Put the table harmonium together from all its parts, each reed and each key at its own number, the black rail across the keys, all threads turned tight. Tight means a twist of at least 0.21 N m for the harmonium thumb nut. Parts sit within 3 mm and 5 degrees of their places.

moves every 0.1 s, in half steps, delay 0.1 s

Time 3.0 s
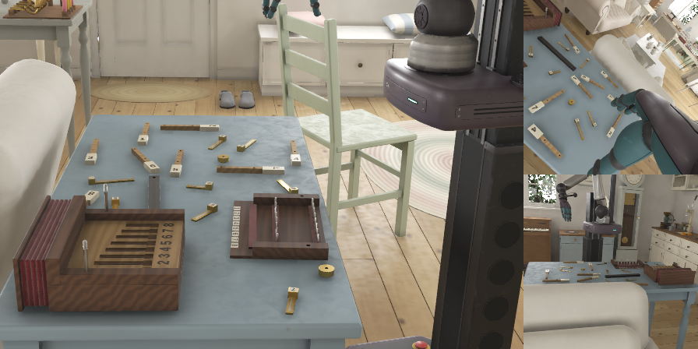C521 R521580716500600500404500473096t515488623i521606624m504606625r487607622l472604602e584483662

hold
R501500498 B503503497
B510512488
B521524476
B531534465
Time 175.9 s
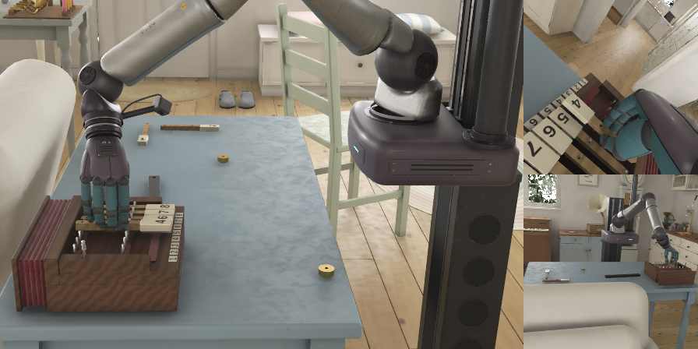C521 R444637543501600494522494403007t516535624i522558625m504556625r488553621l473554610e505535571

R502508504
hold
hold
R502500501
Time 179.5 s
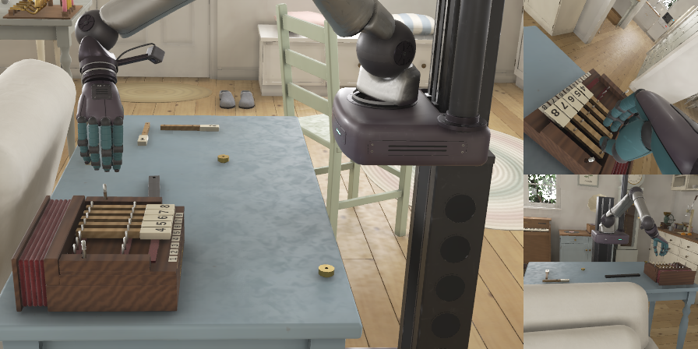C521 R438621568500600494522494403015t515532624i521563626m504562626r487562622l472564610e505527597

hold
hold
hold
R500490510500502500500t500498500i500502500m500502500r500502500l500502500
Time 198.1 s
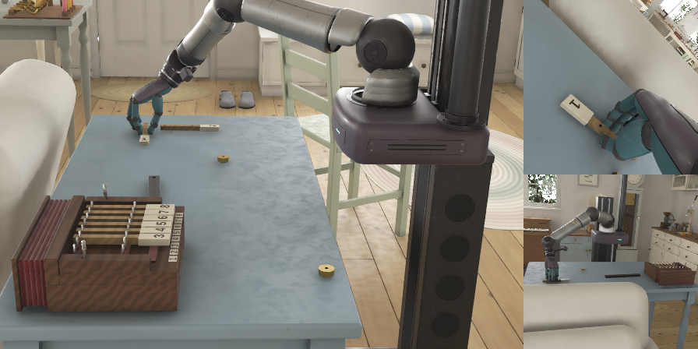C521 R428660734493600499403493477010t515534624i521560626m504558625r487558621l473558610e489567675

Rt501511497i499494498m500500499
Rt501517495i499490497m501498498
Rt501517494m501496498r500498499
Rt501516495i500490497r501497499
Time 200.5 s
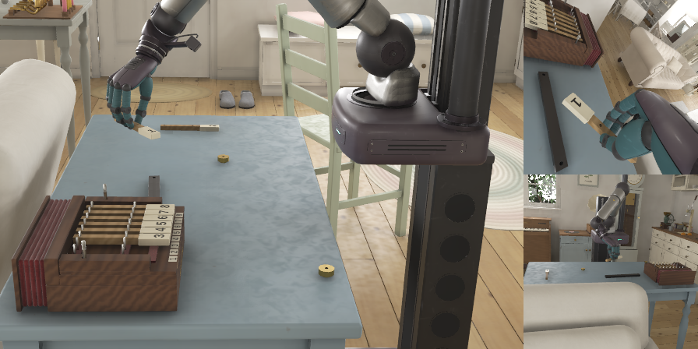C521 R436627642496600495440493420007t516536624i521559625m504557625r488553622l473554609e500522623

R518490317500460500500
R518492317498460499500
R518492317497460500500
R518494317497460500500
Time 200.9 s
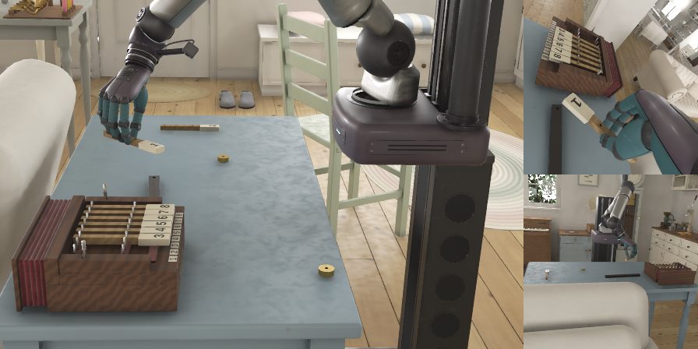C521 R438626614497600494458494410007t516536624i521559625m504557625r488553622l473554609e506519613

R516496319499460502500
R516496319500460500500
R518498317500460500500
R518498317500462500500
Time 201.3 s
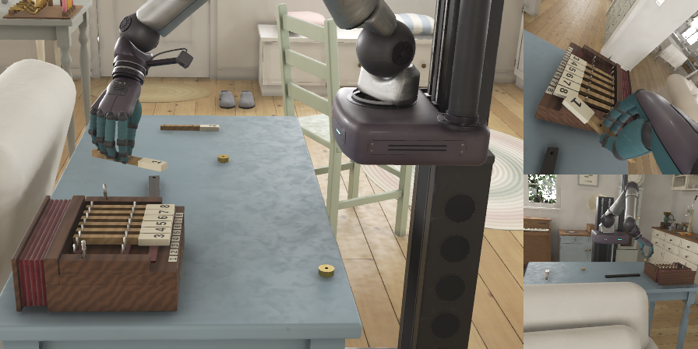C521 R440625586499600494478493403007t516536624i521559625m504557625r488553622l473554609e509520603

R518500317500462500500
R516502319499462502500
R516506319497460500500
R518512320497460500500
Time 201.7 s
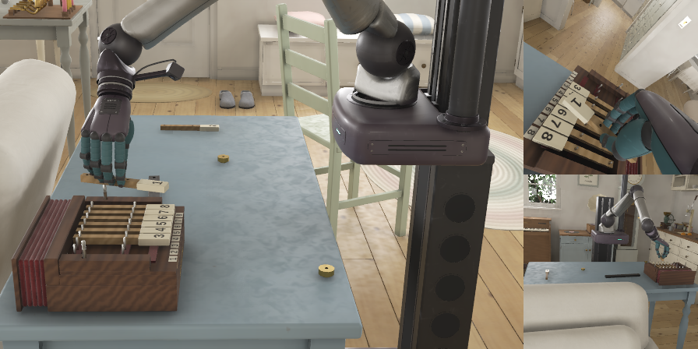C521 R442626558500600494498494400007t516536624i521559625m504557625r488553622l473554609e511524594

R516522329498462499500
R515530343500466500500
R514538383500474500500
R509540428499484502500
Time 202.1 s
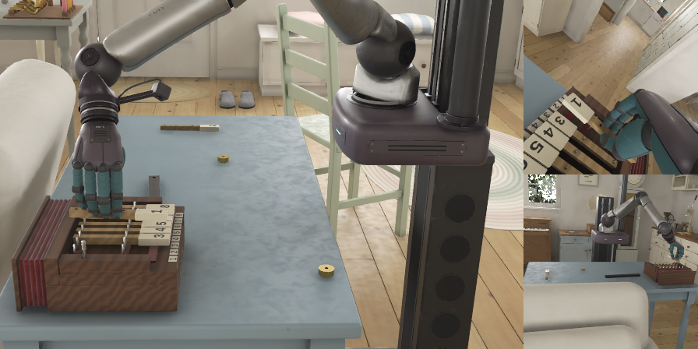C521 R444629532502600494518494402007t516536624i521559625m504557625r488553622l473554609e509534584

R506532467
hold
hold
hold
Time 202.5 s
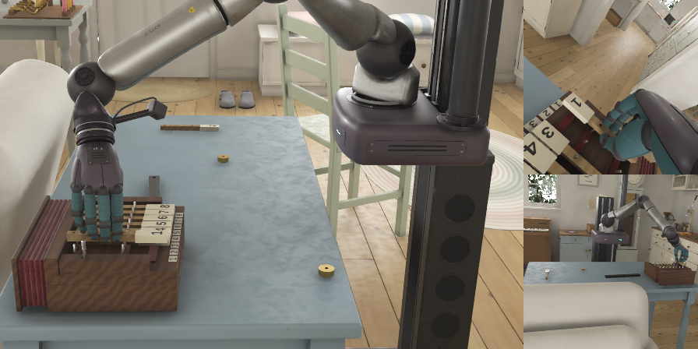C521 R445634525502600494523493403007t516536624i521559625m504557625r488553622l473554609e507541580

R502500501t499514495m500497499r500497498
hold
hold
hold
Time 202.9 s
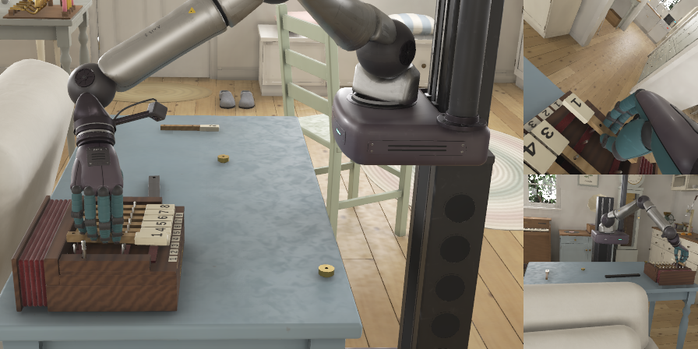C521 R445634525502600493523493403007t516536624i521559625m504557625r488553621l473554609e507541580

R502498504
hold
R501498506
hold
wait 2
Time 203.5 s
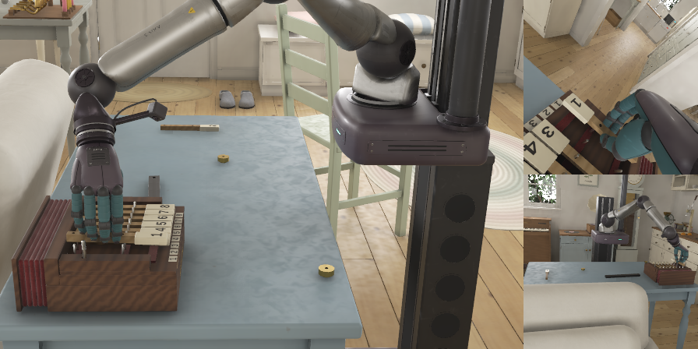C521 R445634526502600493523493403007t516536624i521559625m504557625r488553621l473554609e507541580

R502498501502500497500
R502500501504500495500
R502504501
R502506501
R503506502
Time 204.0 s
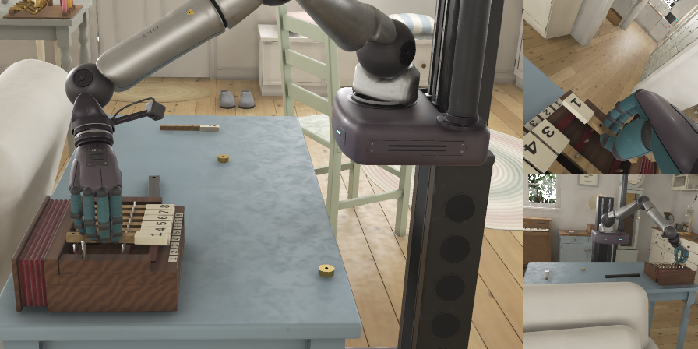C521 R445635526503600495522494403007t516536624i521559625m504557625r488553621l473554609e506542580

R502508501
R503510502
R502514501
R502514501
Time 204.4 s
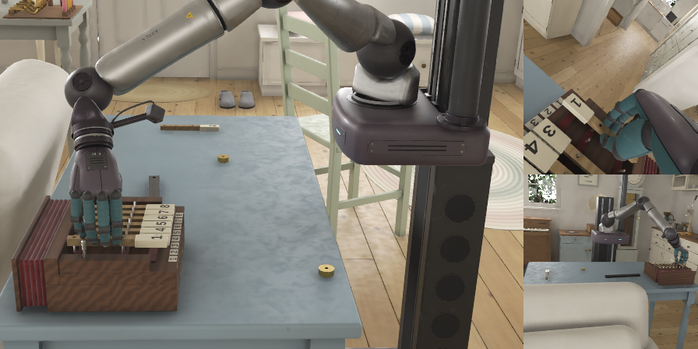C521 R445636526504600495522494403007t516536624i521559625m504557625r488553621l473554609e506543579

R502514501
R503512502i499489496r500498499
R503508502
hold
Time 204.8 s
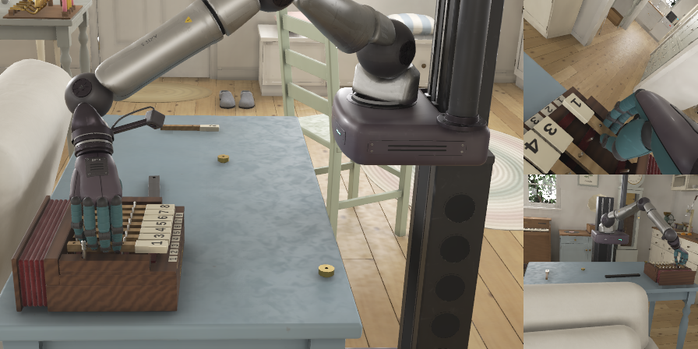C521 R445638526504600495522494403007t516536624i521559625m504557625r488553621l473554609e505544579

hold
hold
Rt499511496i500492497m500498499r501498499
R500496503t500504499i500497499m500499500r500499500
R500494503t500499500i500501500m500501500r500501500l500501500
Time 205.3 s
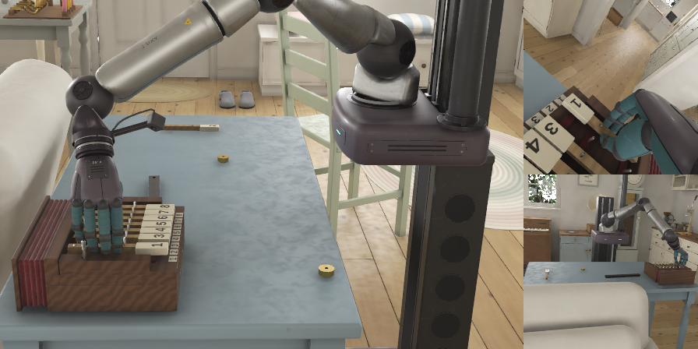C521 R445639526504600495522494403007t516535624i521559625m504557625r487553621l473554609e505545579

R500490503t500497500i500503500m500504500r500503500l500504500
R502478501i500503500r500503500
R502460501
R503430502m500502500r500506500l500506500
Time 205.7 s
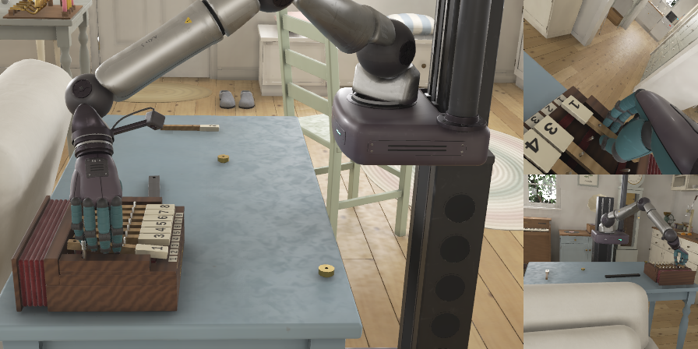C521 R445638526504600495522494403013t516533624i521562625m504560625r487556621l473557609e505544579

R503406502r500506500l500506500
R503404502
R503420502
R502448501l500501500
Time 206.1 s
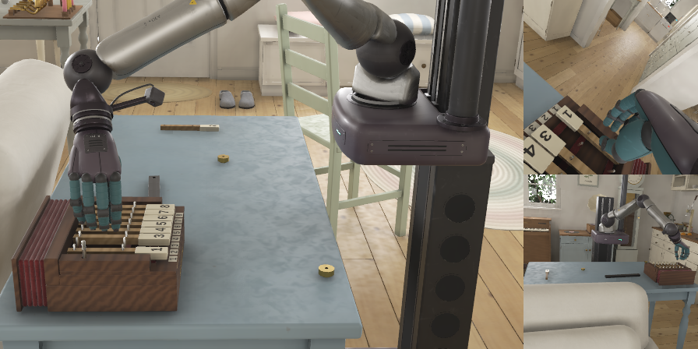C521 R445627526504600495522494403015t516532624i521563625m504562625r487562621l472564609e508538580

Rm500501501
hold
Rt499499500
hold
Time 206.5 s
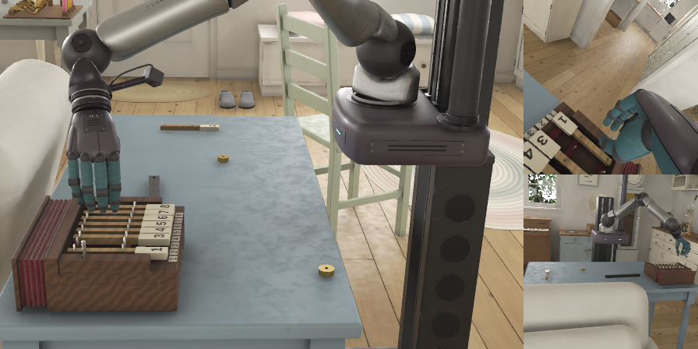C521 R445621526504600495522494403015t516532624i521563625m504562626r487562621l472564609e510536581

hold
B500504500
B501516500
B502532500
B503545501
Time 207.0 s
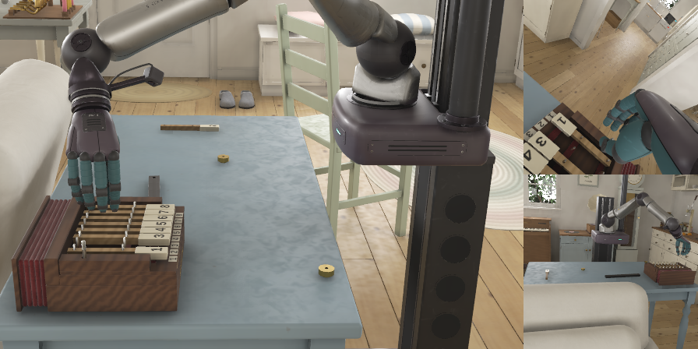C521 R445620524504600495522494403016t515531624i521563625m504563626r487562621l472565609e510536579

B503549501
B503545501
B502533500
B501517500
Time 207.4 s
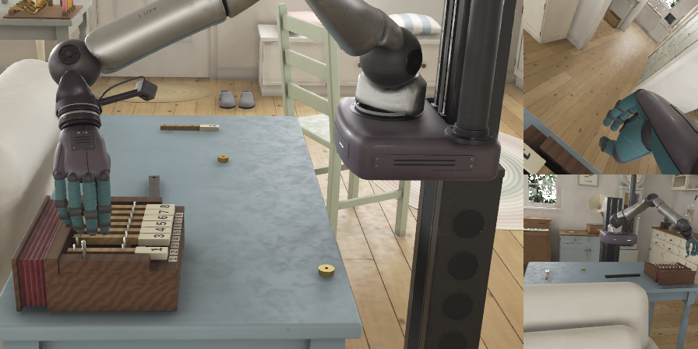C521 R445621504504600495523495403016t515531624i521563625m504563626r487562621l472565609e509536560

hold
hold
hold
hold
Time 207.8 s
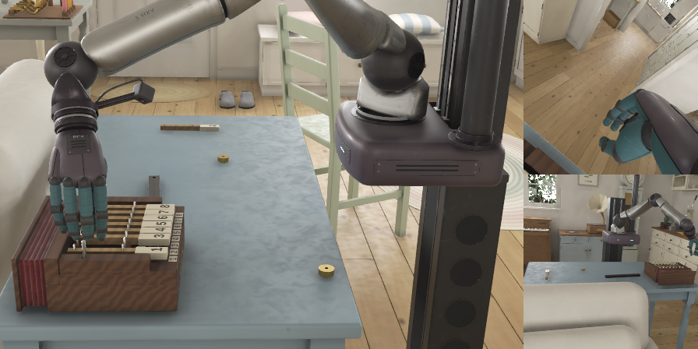C521 R444620501504600495523494403016t515531624i521563625m504563626r487562621l472565609e509536556

hold
hold
hold
R504490511500506500500t500498501i500502500m500502500r500502500l500502500
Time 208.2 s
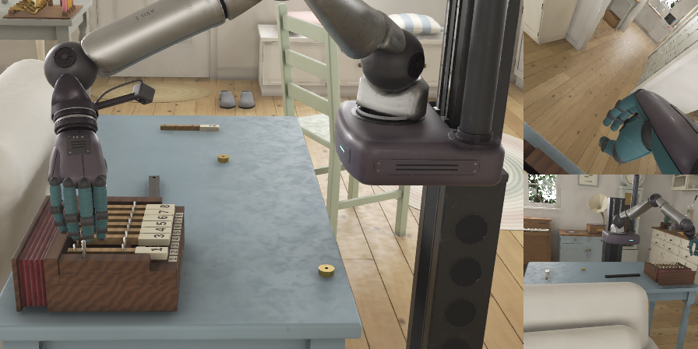C521 R444621500504600495523494403016t515531624i521563625m504563626r487562621l472565609e509536556

R508484522500514500500
R518480555500536500500t500499500
R529482589499558502500
R537488624499580502500
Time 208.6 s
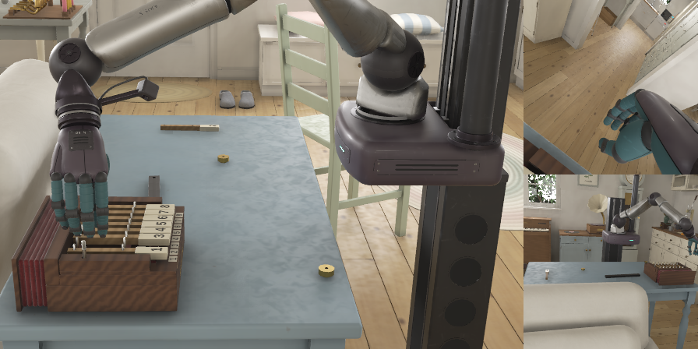C521 R445619503504600495517494402020t515529625i521564625m504564626r487564621l472566609e511532557

R542492646500592500500
R545496659500598500500
R544498666501598498500
R543500670501598498500
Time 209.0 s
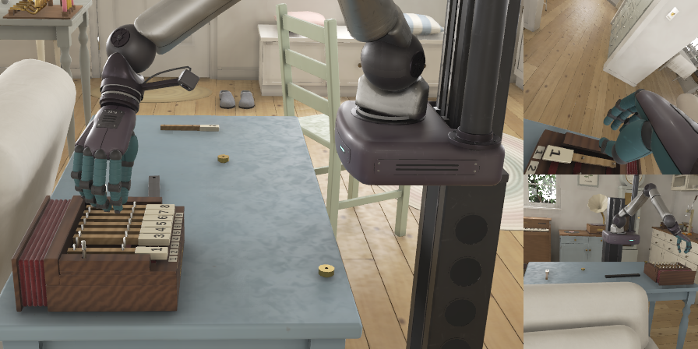C521 R449618519501600493480494402020t515530624i521564625m504565626r487564621l472566609e524516564

R542500672501598498500
R540500675503596500500
R537500675503594500500
R533502677503592500500
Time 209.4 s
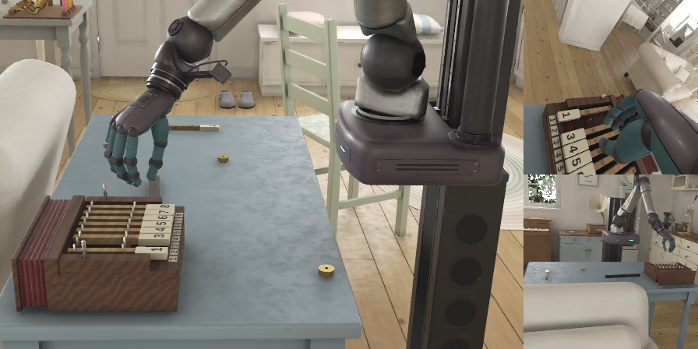C521 R456617547497600493429493430020t515530624i521564625m504565626r487564621l472566609e536505575

R530502677502590501500e549472544
R528504680503588500500e540482530
R526504679501586498500e531490512
R522504681501582498500e516496500
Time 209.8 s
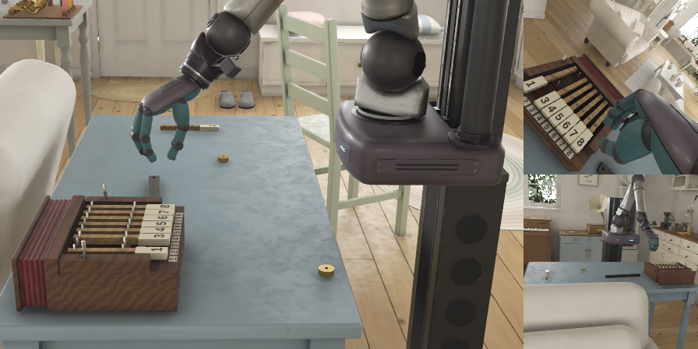C521 R460617574494600496405493470020t515530624i521564625m504565626r487564621l472566609e544500583

R516502682500580500500e500502490
R512502684502578501500e483506486
R509504684502576501500e466512488
R505504686503572500500e450514496
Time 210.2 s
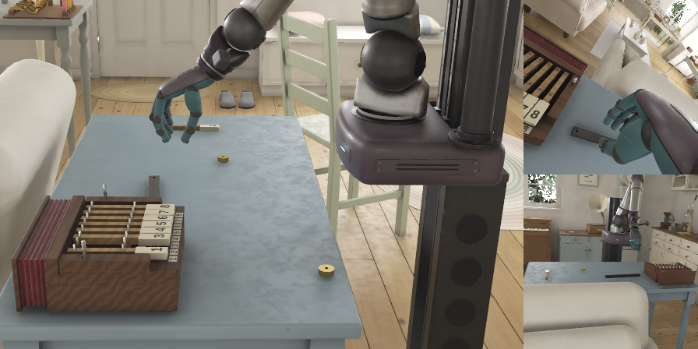C521 R463618601494600498401494513020t515530624i521564625m504565626r487564621l472566609e546500583

R504506687503568500500e435516507
R500506686503564500500e424518521
R500508686502562501500e416518538
R495510686502560501500
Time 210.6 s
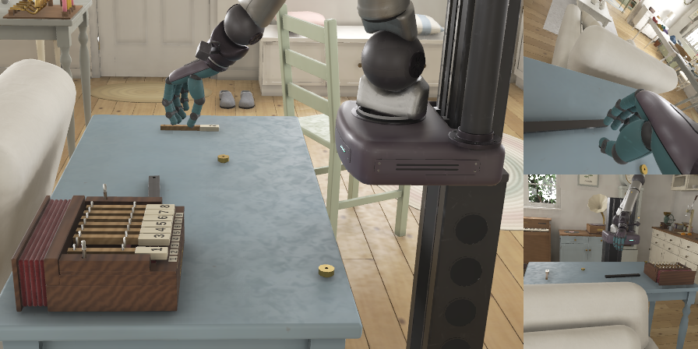C521 R464619629494600501412494548020t515530624i521564625m504565626r487564621l472566609e537502584

R494512687502556501500
R490514686503554500500
R490516686503550500500
R487518686501548498500
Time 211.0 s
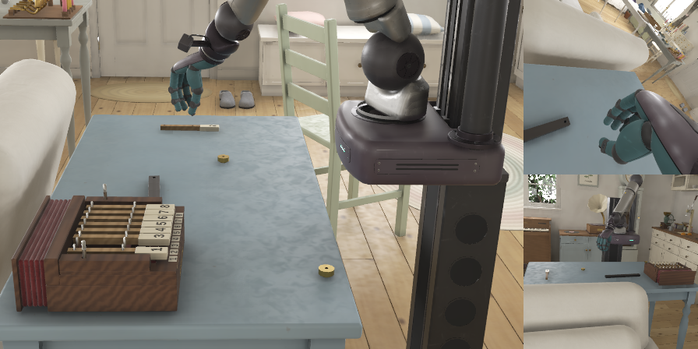C521 R462621657495600504431494572020t515530624i521564625m504565626r487564621l472566609e524505594

R484522687500544500500
R483524686500540500500
R478528685502538501500
R477530683502534501500e462558641
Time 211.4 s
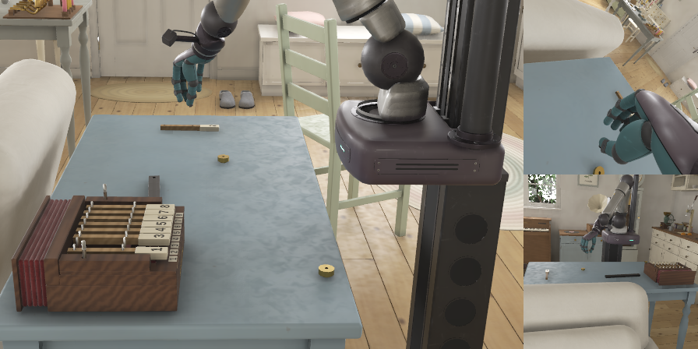C521 R460625685497600505449494586020t515530624i521564625m504565626r487564621l472566609e515509614

R474536681502532501500e467570640
R473542678502528501500e473580642
R472550677502526501500
R469562670502522501500
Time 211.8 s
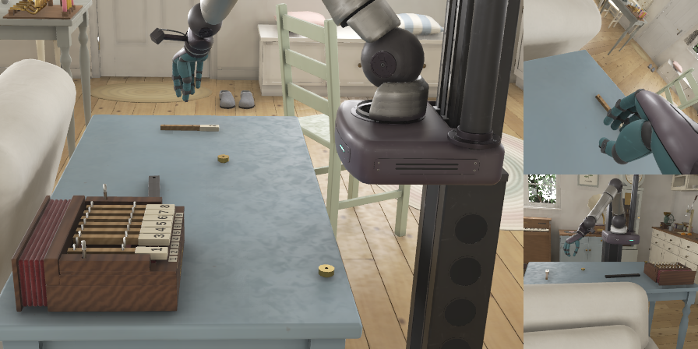C521 R455630712498600506465494593020t515530624i521564625m504565626r487564621l472566609e510518636

R468576662502518501500
R472592638502514501500
R477602612502510501500
R484594574
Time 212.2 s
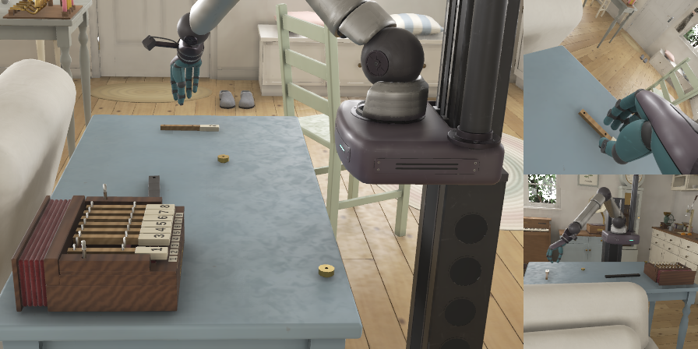C521 R450641737498600506475494597020t515530624i521564625m504565626r487564621l472566609e507536656

R490576541
R496548515
hold
hold
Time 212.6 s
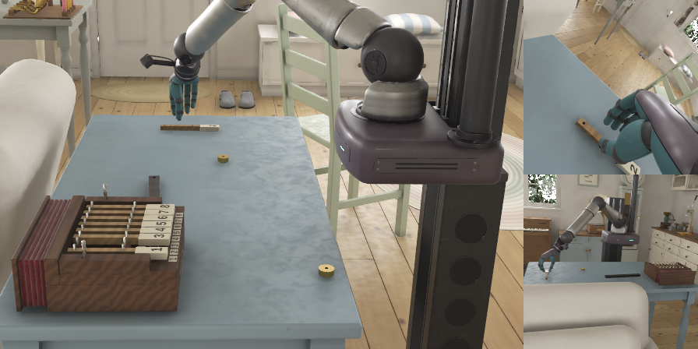C521 R448654747498600506478494597020t515530624i521564625m504565626r487564621l472566609e504550663

hold
R501500498
hold
R501500498
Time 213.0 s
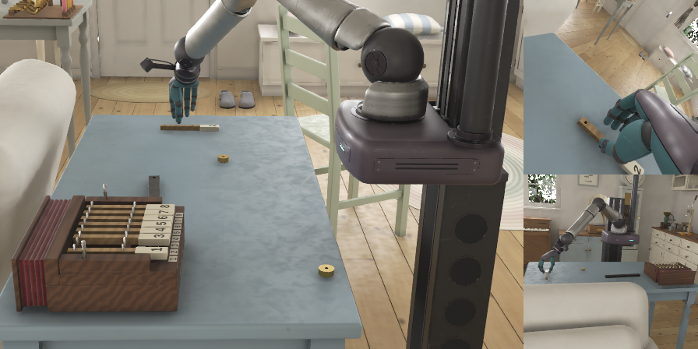C521 R448655747498600507478493597020t515530624i521564625m504565626r487564621l472566609e503551663

R502506497501502498500
R501514496
R501522496
R501526496t500503500i500496500m500496500r500497500l500496500
R502524497t501504499i500497499m500498499
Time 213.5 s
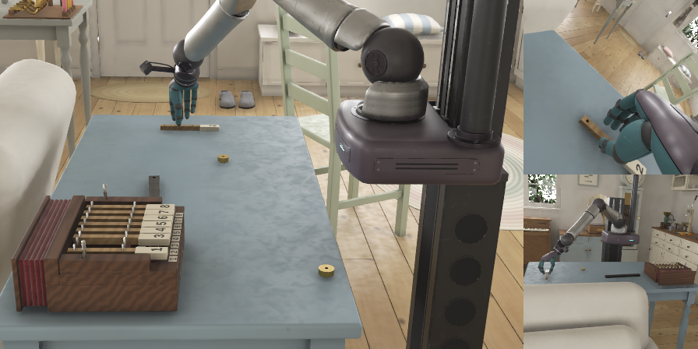C521 R448657747499600507478493597020t515530624i521564625m504565626r487564621l472566609e502553662

R504518498t500503500i500497500m500497500
R503512500t501505499i500497499m500498499
Rt500502500i500497500m500496500r500496500l500496500
R501502498t500500501i500496500m500495500
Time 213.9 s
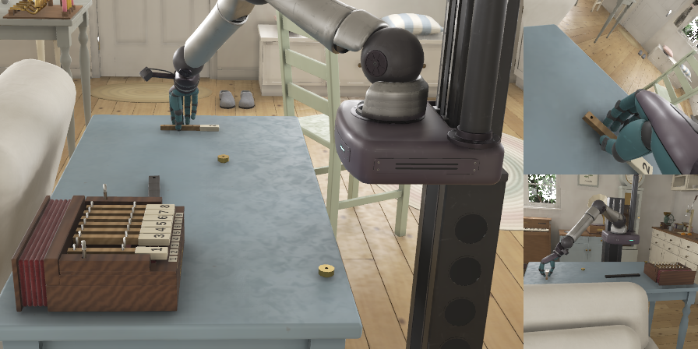C521 R448660747499600507478493597013t515533624i521561625m504562625r487562621l472563609e501555662

Rt500497500i500501500r500496500l500496500
Rm500495500r500496500l500496500
Rt500503499i499498499m500499499r500495500l500496500
Rt501510498i499494499m500499499
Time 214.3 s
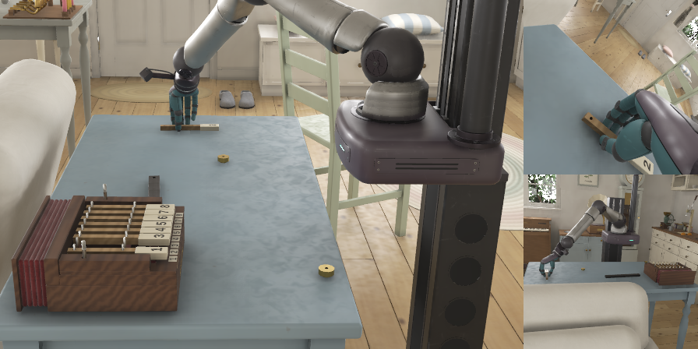C521 R448661747499600507478493597011t515533624i521560625m504557626r487557621l472558609e501555663

Rt501516496i499491498m500498498
Rt501517494i500491497m500496498r501498499
R501498498t501515495r501497499
R501486498i500490497
R501466496r500498499
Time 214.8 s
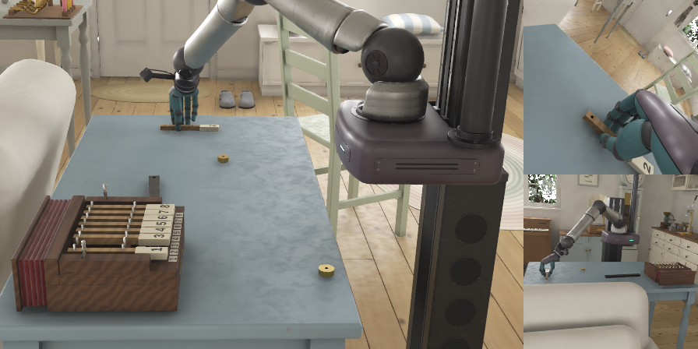C521 R448661747499600507478493597007t516536624i521559625m504557625r488554621l472555609e501555662

R501432483
R499402463e520418472
R499392425
R496394389
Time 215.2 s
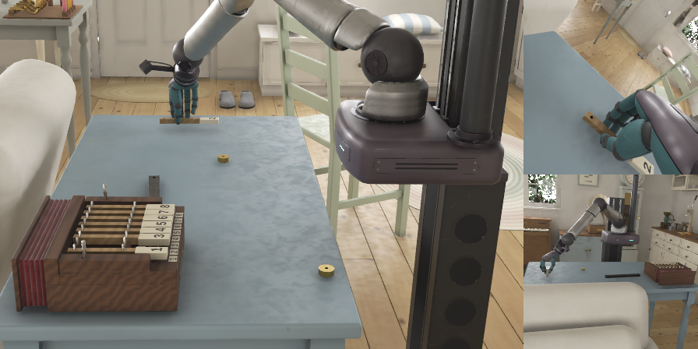C521 R448656746499600507478493597007t516536624i521559626m504557625r488554621l472555609e502549661

R495410358
R495424340
R497440331
R495452327e503426374
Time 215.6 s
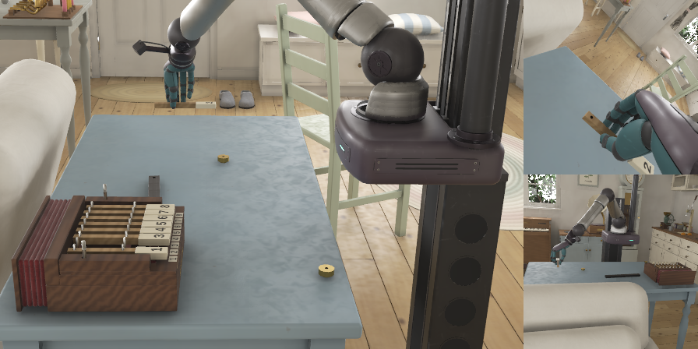C521 R447639727499600507478492597007t516536624i521559626m504557625r487554621l472555609e502533646

R496460325
R496466323
R496472323
R496474323
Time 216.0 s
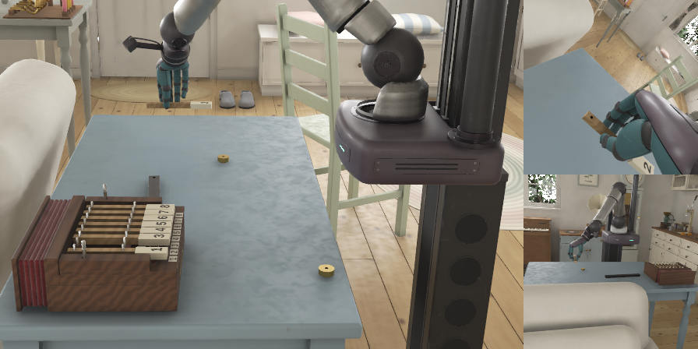C521 R446632701498600507478492597007t516536624i521559626m504557625r487554621l472555609e502522626

R494478321
R494482321e531468407
R496484323
R496486323
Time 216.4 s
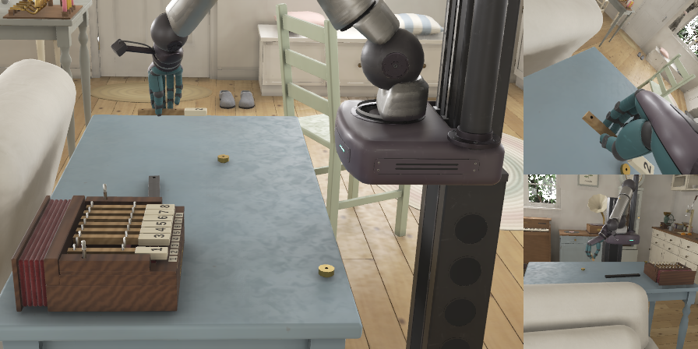C521 R445629674498600507478492597007t516536624i521559626m504557625r487554621l472555609e506516609

R496488323
R494490321
R494492321
R494492321t499515495i499490496e522496441
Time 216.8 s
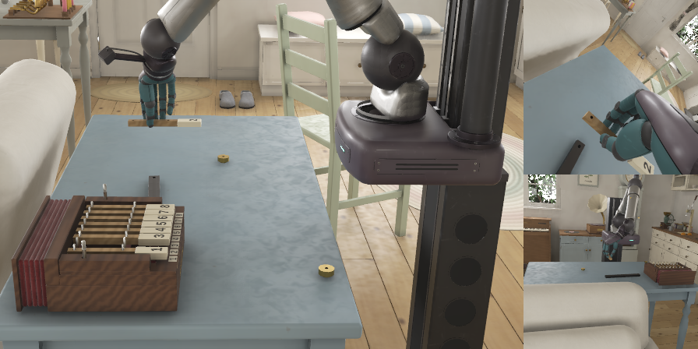C521 R443627647499600508478492597007t516536624i521559626m504557625r487554621l472555609e510513596

R496492323
R496494323
R494496324
R494496324
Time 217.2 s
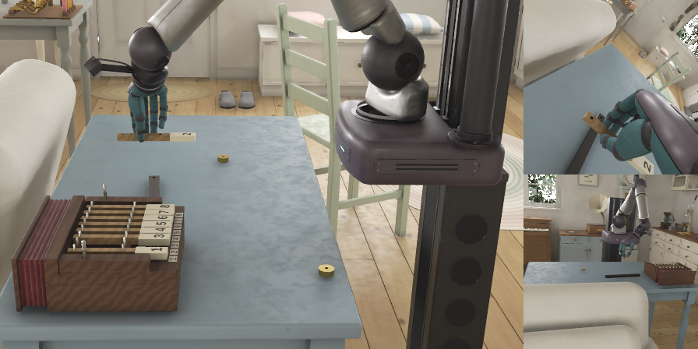C521 R442626619499600508478492597007t515535624i521558625m504556625r487554621l472555609e513513587

R493498323
R496498323e496530441
R494500321e492536440
R496500323e489542437
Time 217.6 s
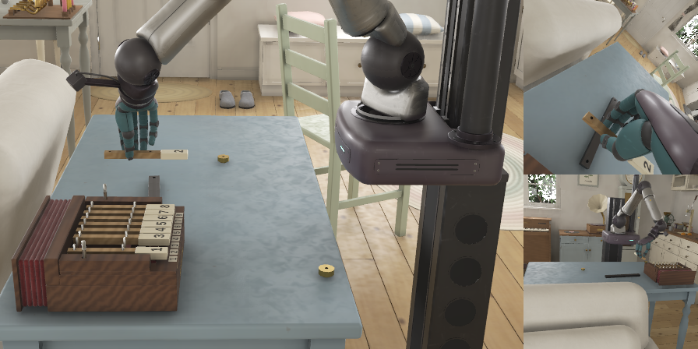C521 R441625592499600508478492597007t515535624i521558625m504556625r487554621l472555609e514516577

R496502323e487550433
R496504323497498500500
R494510324
R495514327
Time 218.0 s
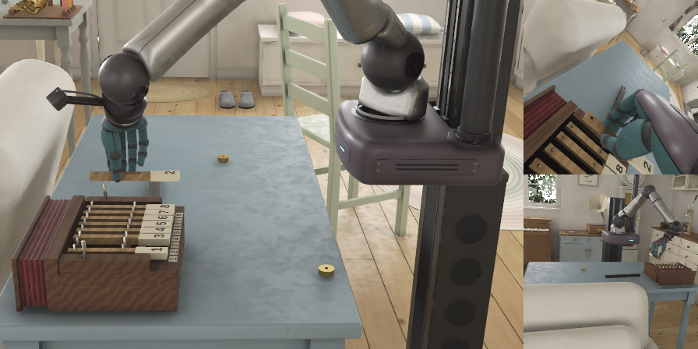C521 R440626568499600508478492597007t515535624i521558625m504556625r487554621l472555609e512523568

R494524337
R496532354
R499540395500500500500
R500540436t501515495m500497499
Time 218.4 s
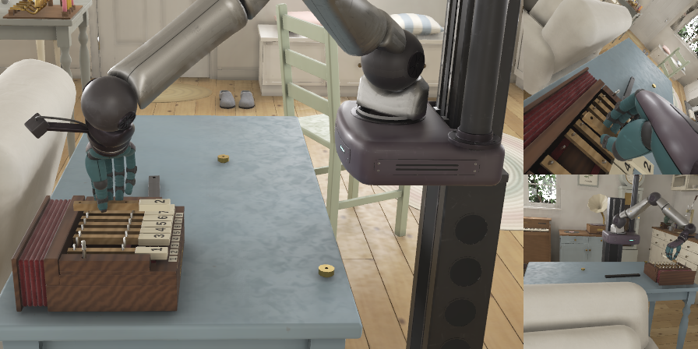C521 R438629539499600507478493597007t515535624i521558625m504556625r487554621l472555609e509535556

R502530471
hold
hold
R502502501
